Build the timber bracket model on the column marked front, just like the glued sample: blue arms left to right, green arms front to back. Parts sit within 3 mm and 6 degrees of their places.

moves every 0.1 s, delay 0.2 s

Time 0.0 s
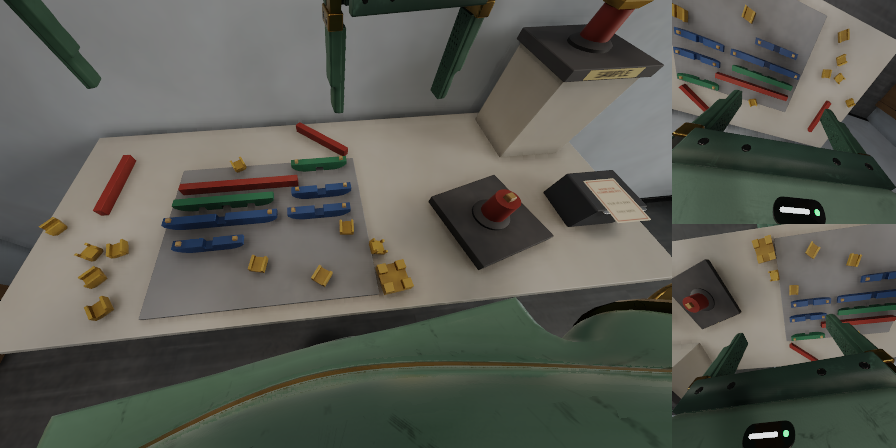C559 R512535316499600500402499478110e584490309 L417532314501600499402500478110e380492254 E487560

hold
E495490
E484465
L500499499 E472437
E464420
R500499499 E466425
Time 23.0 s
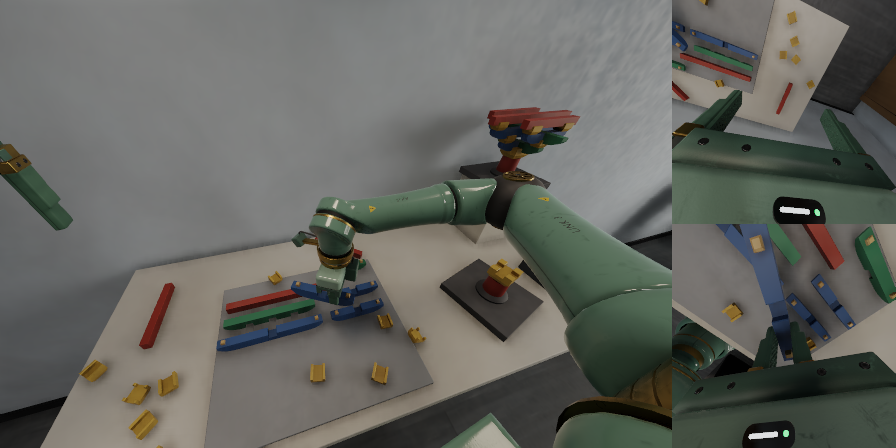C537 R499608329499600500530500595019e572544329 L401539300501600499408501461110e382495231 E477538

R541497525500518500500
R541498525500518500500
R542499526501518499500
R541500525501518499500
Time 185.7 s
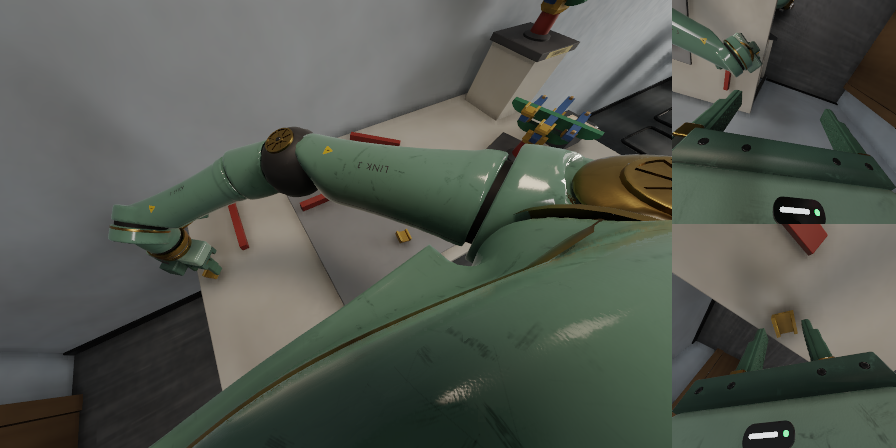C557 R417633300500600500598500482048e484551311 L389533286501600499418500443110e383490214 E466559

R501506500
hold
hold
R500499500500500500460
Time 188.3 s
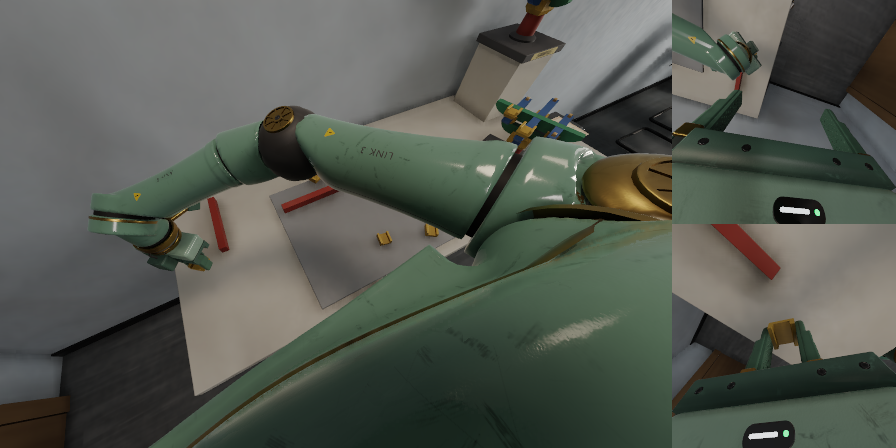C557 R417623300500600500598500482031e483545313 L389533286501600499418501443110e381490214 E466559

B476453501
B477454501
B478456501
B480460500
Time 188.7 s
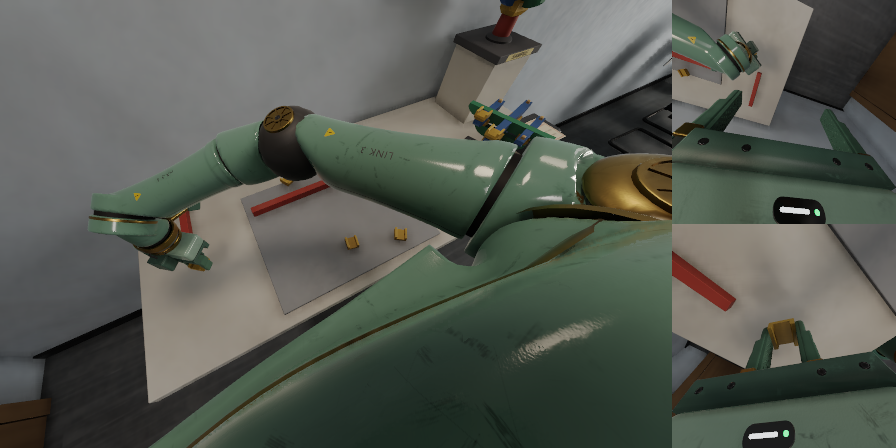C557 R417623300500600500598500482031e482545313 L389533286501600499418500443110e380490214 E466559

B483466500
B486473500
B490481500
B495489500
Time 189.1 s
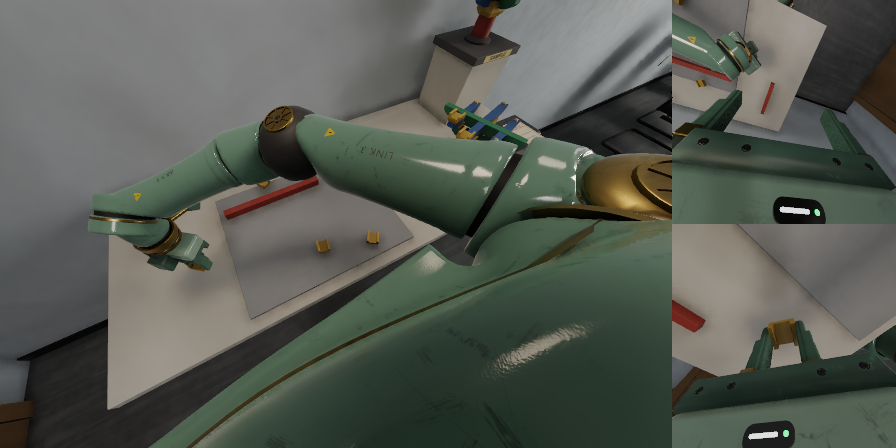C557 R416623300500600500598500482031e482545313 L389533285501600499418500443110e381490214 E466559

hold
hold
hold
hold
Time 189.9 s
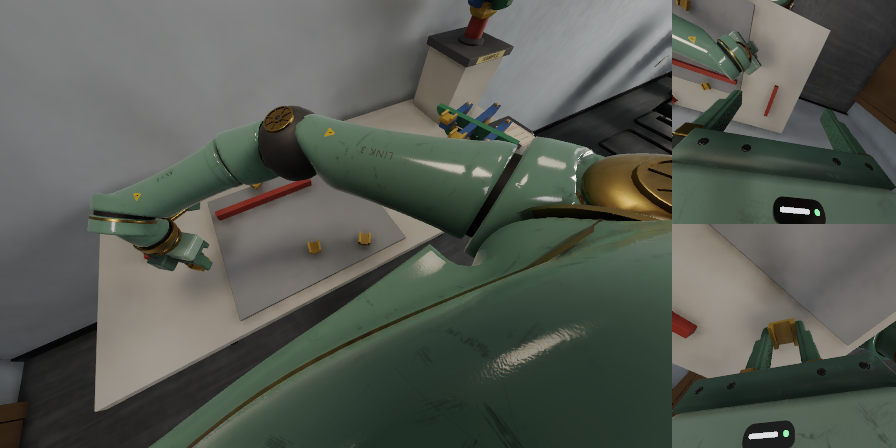C557 R416623300500600500598500482031e485545314 L389533286501600499418500443110e383490214 E466559

hold
R508497503
R518494507500501500500
R530490514500503500500
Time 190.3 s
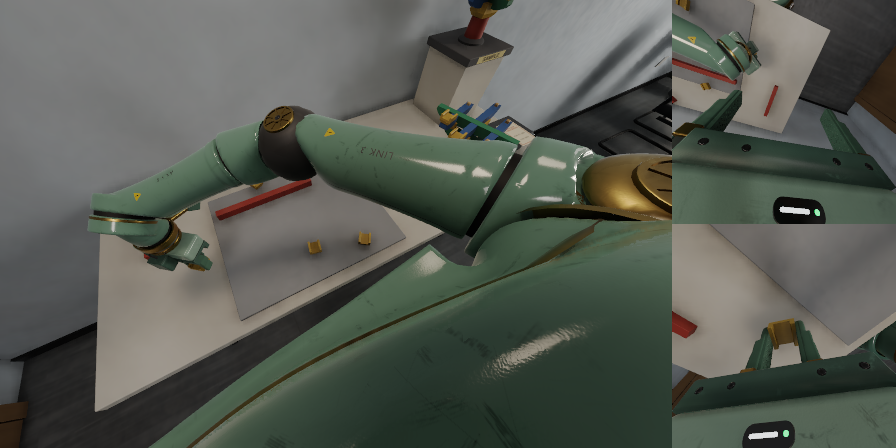C557 R417623300500600500598500482031e485545314 L389533286501600499418501443110e383490214 E466559

R541487518500504500500
R546486520499504499500
R548486521499504499500
R547485520499504499500
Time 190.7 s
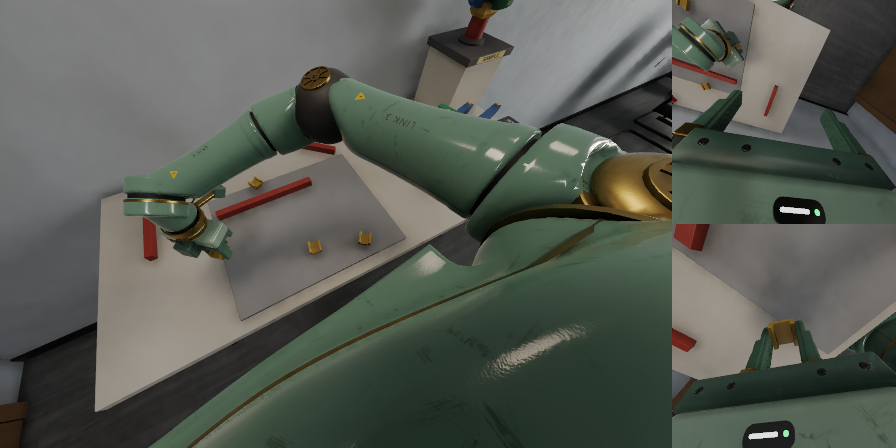C557 R431619307499600501598501478031e495541327 L389533286501600499418501443110e383490214 E466559

R547485520500504499500
R548486521500505499500
R548486521499505499500
R547485520499504499500
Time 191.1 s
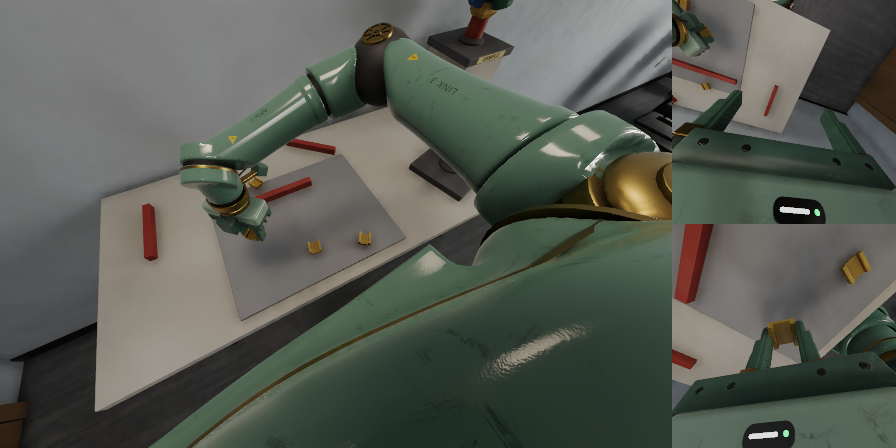C557 R451612317499600501596501472031e514535340 L389533286501600499418501443110e383490214 E466559

R547485520500504499500
R547485520500504499500
R547486521500504499500
R547486521500505499500
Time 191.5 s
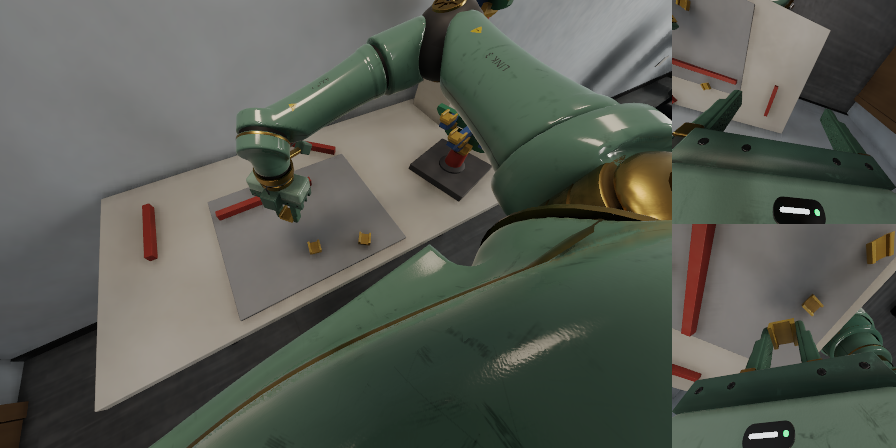C557 R472606326499600500594501466031e536529347 L389533286501600499418501443110e383490214 E466559

R547486520499505499500
R547485520499504499500
R547485521500504499500e549491488
R546486521500504499500e549491484
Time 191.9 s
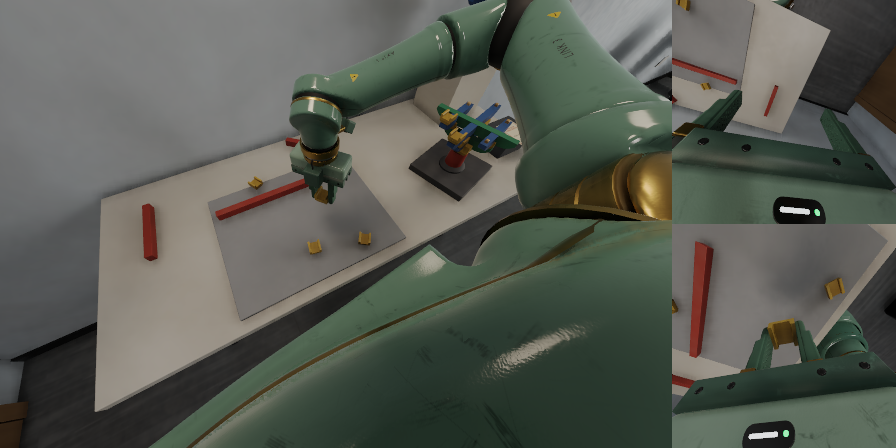C557 R492600336499600500591501459031e559525347 L389533286501600499418501443110e383490214 E466559

R546486520500504499500
R547485520500505499500
R547487520500505499500
R546486522500504499500
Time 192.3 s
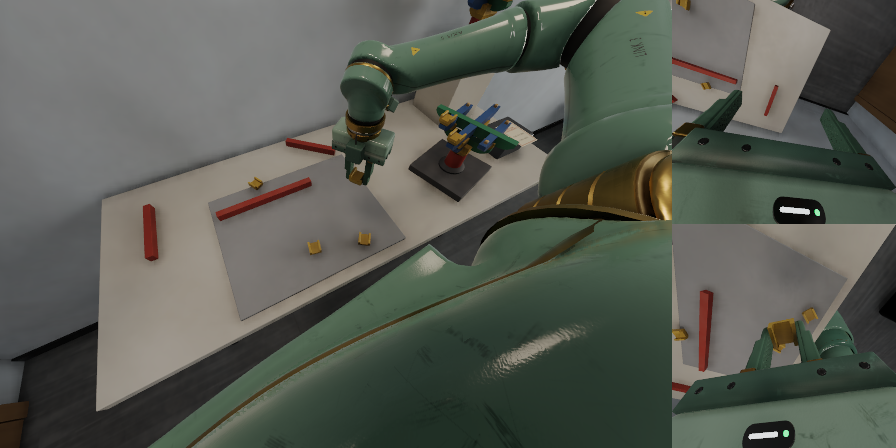C557 R512594345500600500589500454031e581523341 L389534286501600499418501443110e383490214 E466559

R546486522499504499500
R546486521500504499500
R547486521500504499500
R547486522500504499500
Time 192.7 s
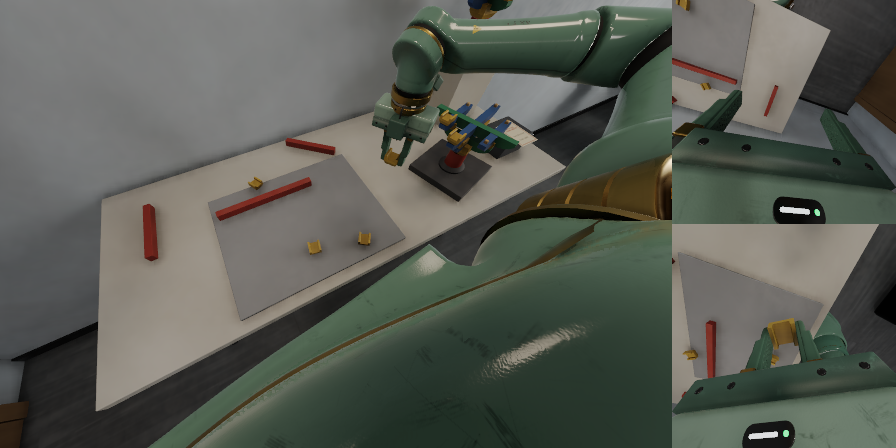C557 R533588355500600500585500448031e599526329 L389534286501600499418501443110e383490214 E466559

R546486522500505499500
R546486521500505499500e513512482
R546486521500504500500e510512486
R547488522500504500500e507509489
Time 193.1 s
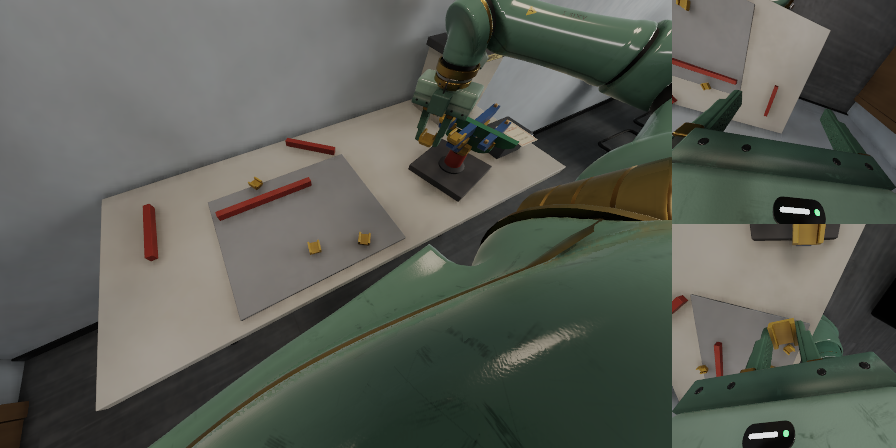C557 R553582365500600500582500442031e609531319 L389534286501600499418501443110e383490214 E466559

R548490523500504499500e505504493
R549493523500504499500e503502496
R549497523500505499500
R548502522500505499500
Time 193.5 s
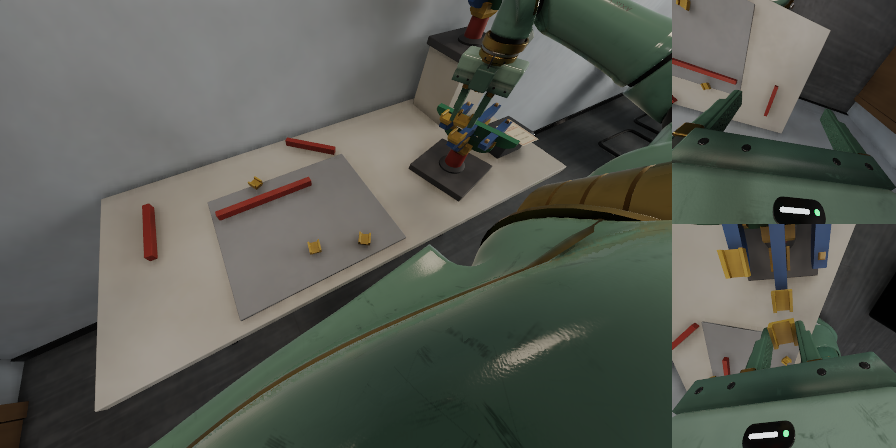C557 R574576374499600500578500438031e613535314 L389533286501600499418501443110e383490214 E466559

R548506522501504499500
R548510522501504499500
R547513522500504499500
R544516521500504499500
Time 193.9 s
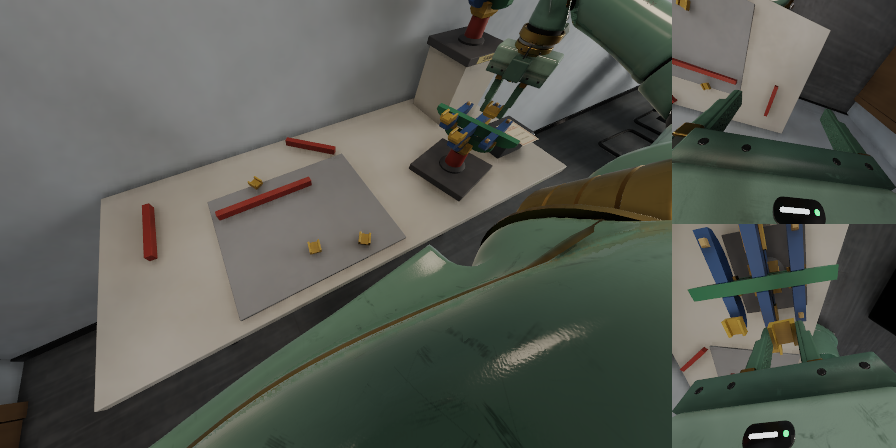C557 R595578384499600500574500433031e613534314 L389533285501600499418501443110e383490214 E466559

R539517518501504499500
R528513513
R518507508501501499500
R509503504501501499500
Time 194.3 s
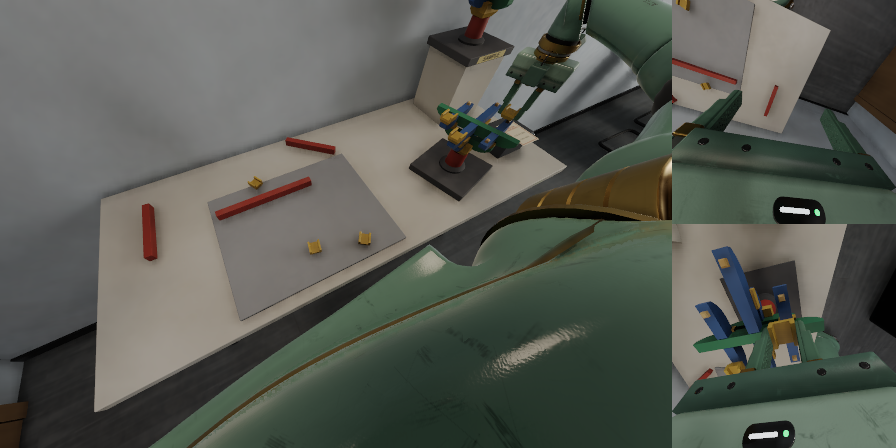C557 R612585392499600499570500428031e609531319 L389533285501600499418500443110e383490214 E466559

hold
hold
hold
hold
hold
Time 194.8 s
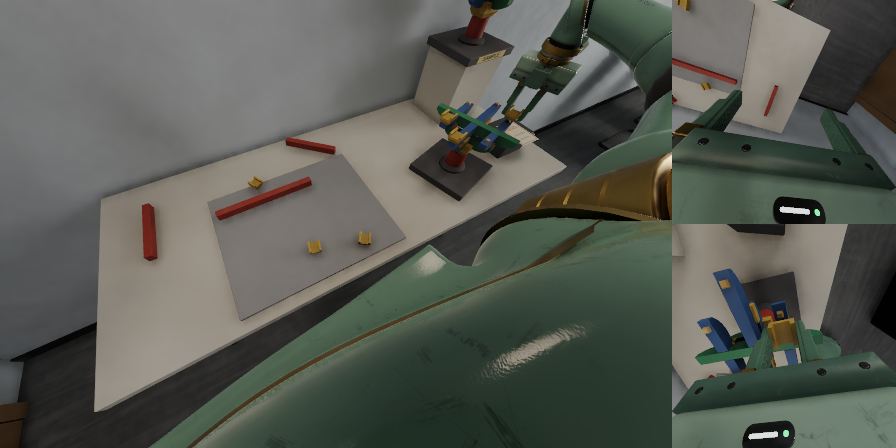C557 R615586394500600500569500428031e607531321 L389533285501600499418500443110e383490214 E466559

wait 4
R504501504
R507503507500500499500
R507504507
R505504505
R503504502
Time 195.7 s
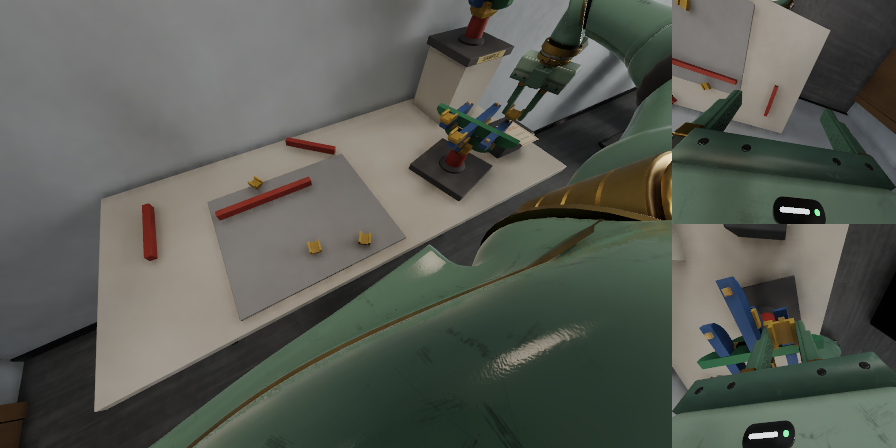C557 R617587396501600500569499428031e605530323 L389533285501600499418500443110e383490214 E466559

R500505500
R498505499
R498505498
R499504498
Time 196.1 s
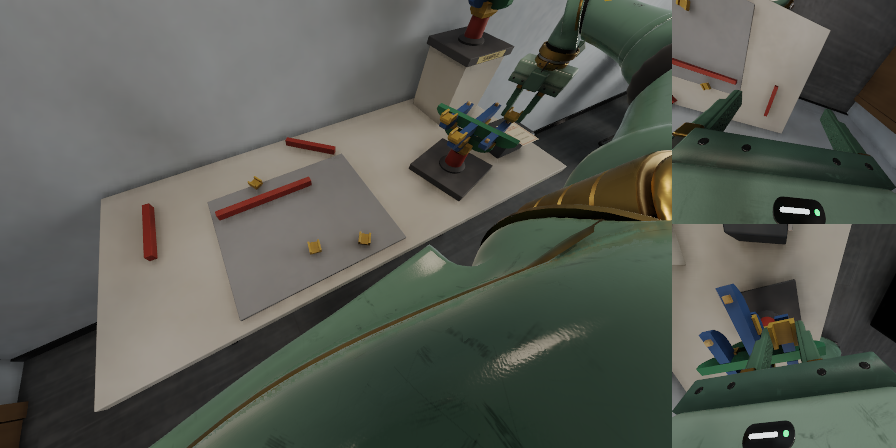C557 R618590397501600500569499428031e603530325 L389533285501600499418500443110e383490214 E466559

R500504499
hold
hold
hold
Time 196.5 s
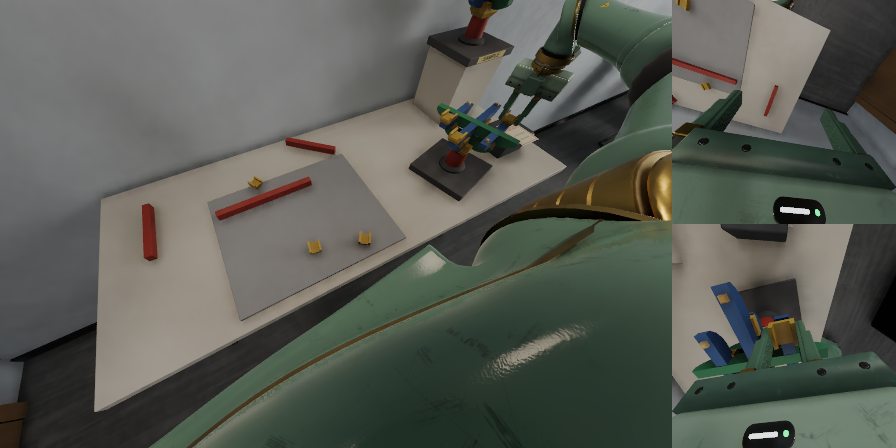C557 R617592396501600500569499428031e604531325 L389533285501600499418500443110e383490214 E466559

hold
hold
R500500499500500500514
R500500499500500500513
hold
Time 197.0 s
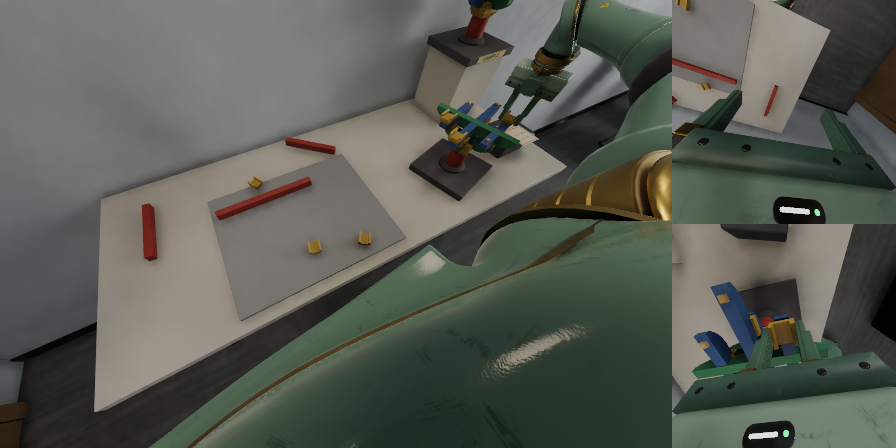C557 R617592396501600500569499428031e604531325 L389533285501600499418500443110e383490214 E466559

hold
R501495500
R501489500
R500483500
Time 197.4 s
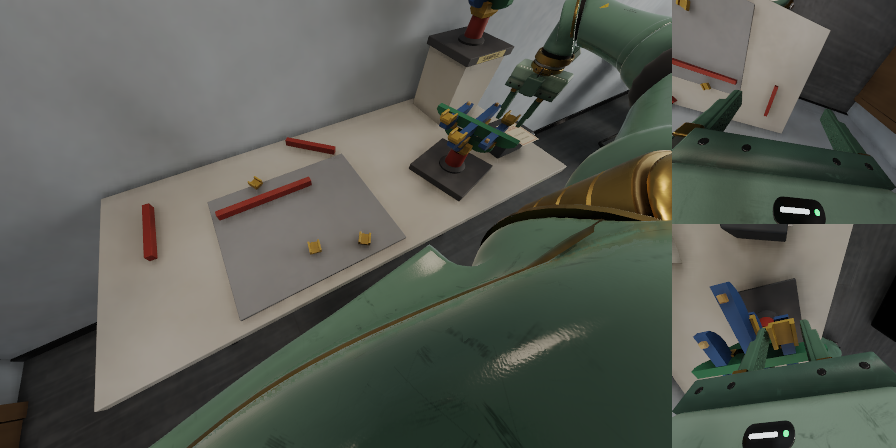C557 R617592396501600500569499428044e604531325 L389533285501600499418500443110e383490214 E466559

R499478499500499500500
R493478495500497500500
R481483489500495500500
R468490482500493500504
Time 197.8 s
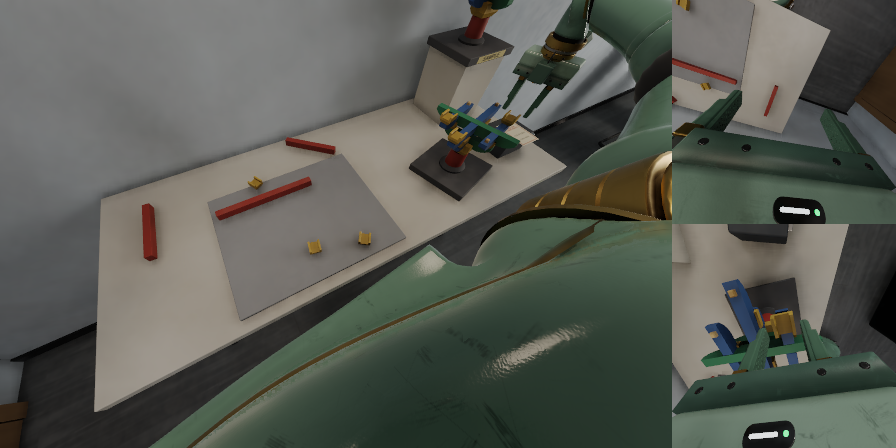C557 R617584396501600500570499429044e605529324 L389533285501600499418500443110e383490214 E466559

R458495476500491500500
R453498472499490501500
R452500471499490501500
R452500471499490501500e505509489
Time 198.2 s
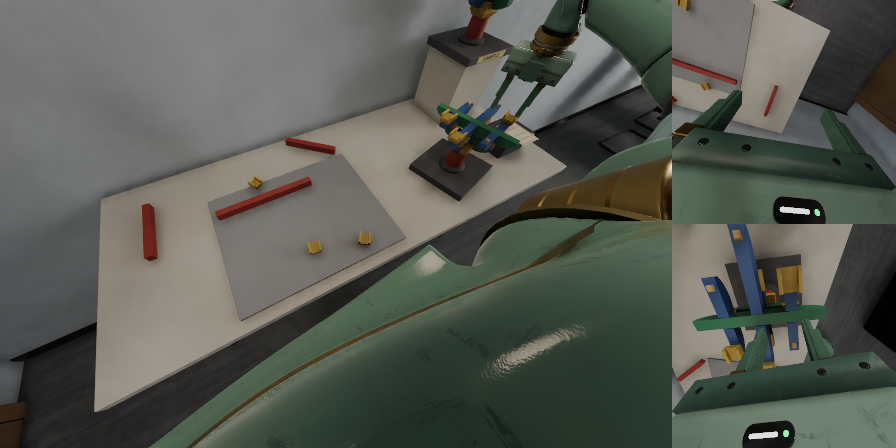C557 R602579388502600501578500437048e611532316 L389533285501600499418500443110e383490214 E466559

R451500471499490501500
R451500472499490501500
R452501471499490501500
R452502471499490501500
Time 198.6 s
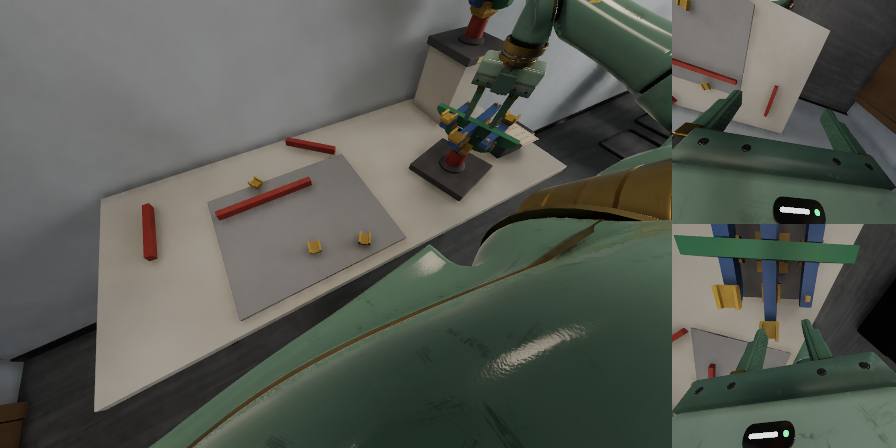C557 R581579376501600501586499450048e615536311 L389533285501600499418500443110e383490214 E466559

R452504471499490501500
R452507472499490501500
R453510472499490501500
R454513472499490501500
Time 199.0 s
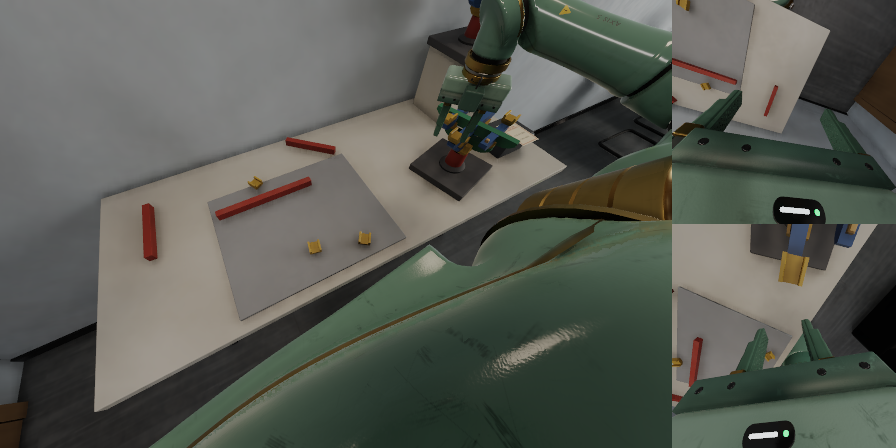C557 R560581363501600501593499463048e614535313 L389533285501600499418500443110e383490214 E466559

R454516472499490501500
R455519473499490501500
R457522474499490501500e475488527
R458525474499490501500e469487529
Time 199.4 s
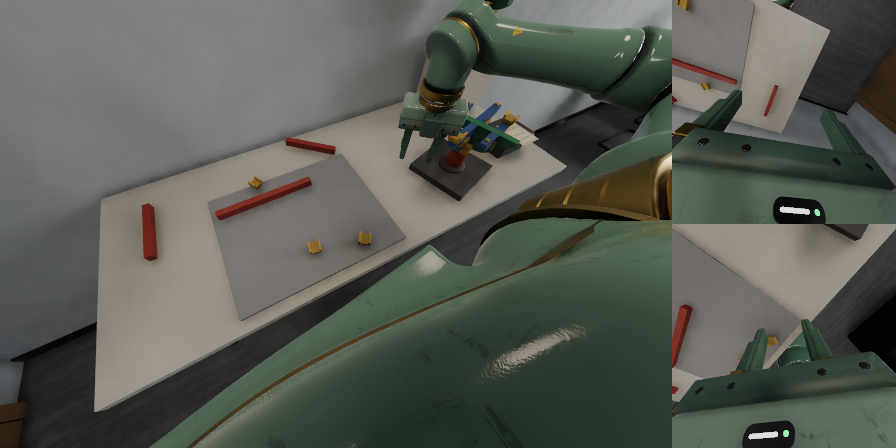C557 R540587352501600501597499478048e608531321 L389533285501600499418500443110e383490214 E466559

R458526475499490501500
R458527475499490501500
R459527475499491501500
R459528475500491501500
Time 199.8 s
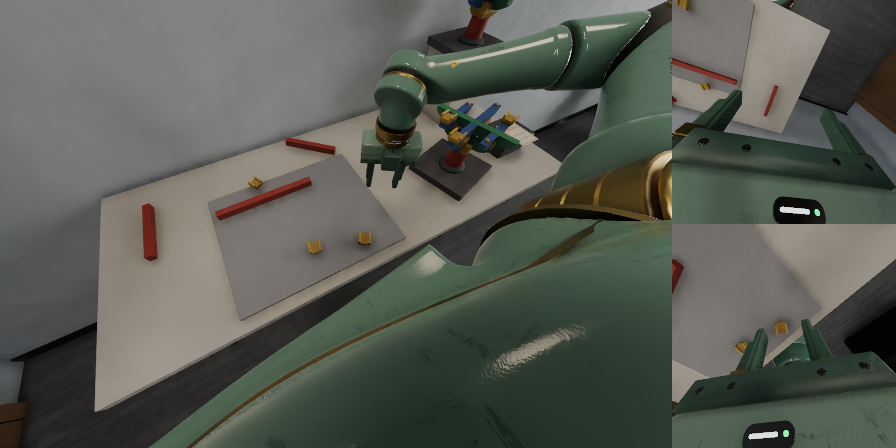C557 R521598341501600501600499493048e594526333 L389533286501600499418500443110e383490214 E466559

R459528476500490501500
R458528476499490501500e445511518
R458527475499490501500
R460527476500490501500
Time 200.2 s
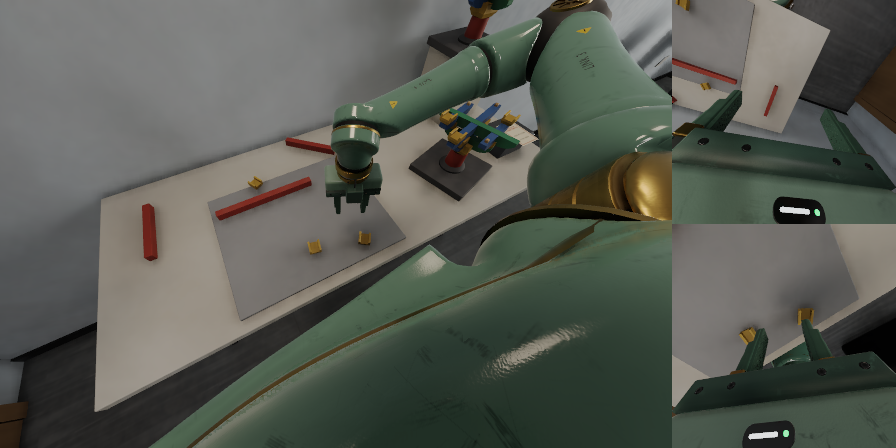C557 R503610330501600500600499507048e573529344 L389533286501600499418500443110e383490214 E466559

R462526477500491501500
R468521481500493501500
R478514486500495500500
R488508491
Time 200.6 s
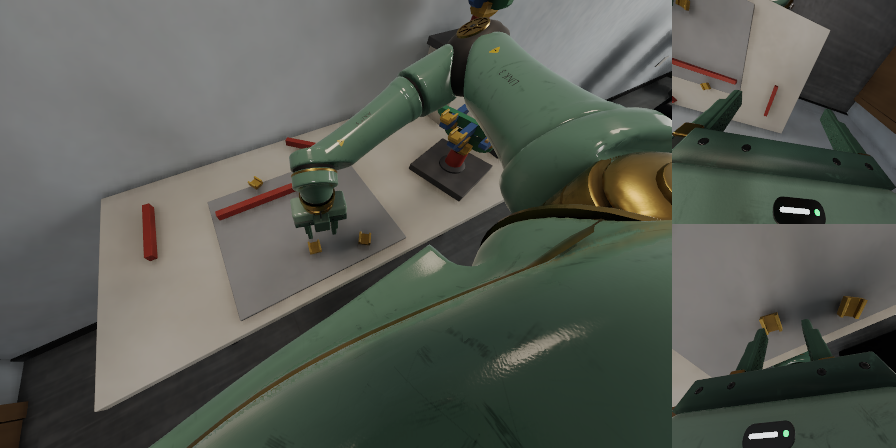C557 R486622320500600500598500521048e549535348 L389533285501600499418500443110e383490214 E466559

R496504496499499501500
R499501499
hold
hold
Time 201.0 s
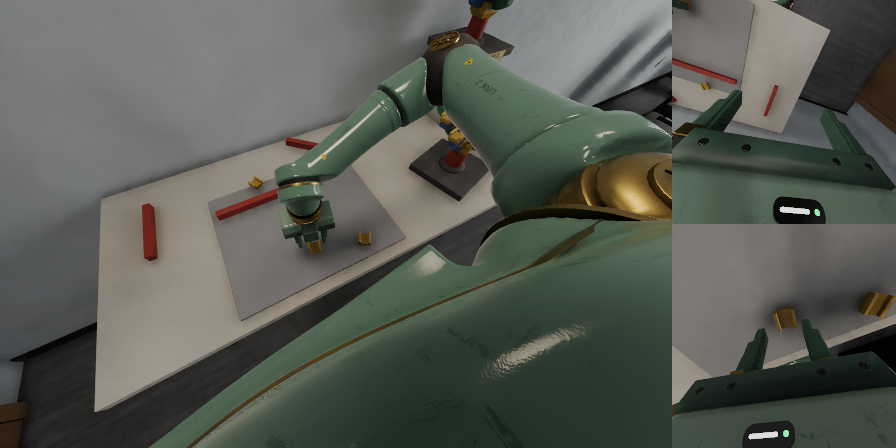C557 R482625317500600500597500525048e541539348 L389533286501600499418500443110e383490214 E466559

hold
R502506500
R503514500
R502520500
R501521499
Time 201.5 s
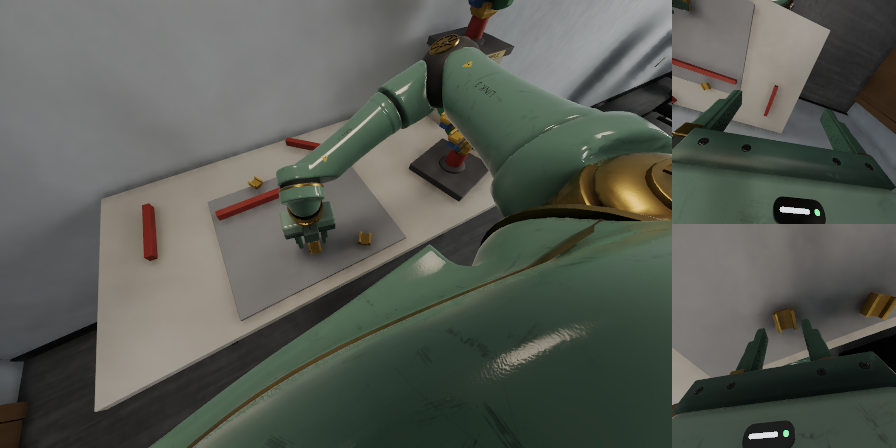C557 R482627317500600499597500525048e541540348 L389533286501600499418500443110e383490214 E466559

R501517500
R501511500
R500505500
hold
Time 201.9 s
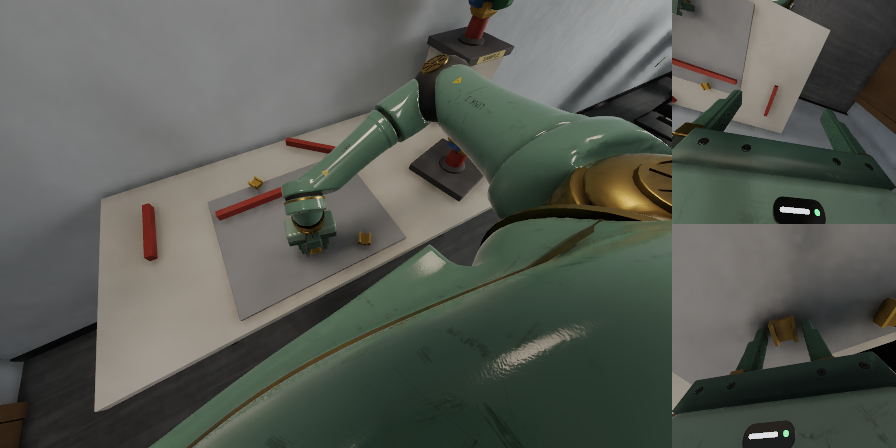C557 R482635317500600499597500524048e541545347 L389533285501600499418500443110e383490214 E466559

hold
R501500499500500500460
R501500499500500500460
R500499500500500500460
R500499500
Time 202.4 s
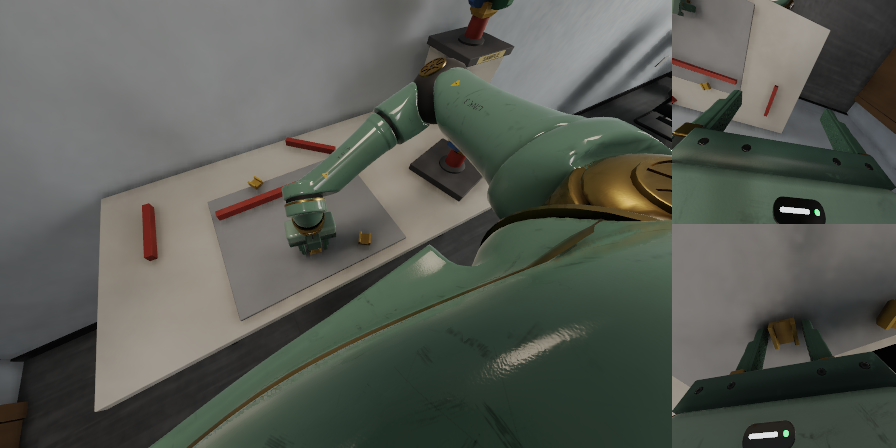C557 R482636317500600499597500525040e540546346 L389533285501600499418500443110e383490214 E466559

R500499500
R500494499
R500487500e499489502
R501478500
